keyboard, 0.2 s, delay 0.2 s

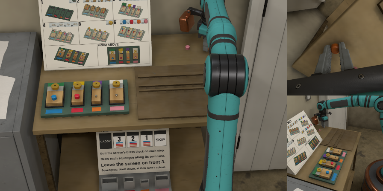R 250 1195 1549, 0 100 0, -46 0 -89, 17. Camera 1211, 0 69 73, 100 1 0

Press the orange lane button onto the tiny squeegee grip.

> a5 r9 s6 e1 x17
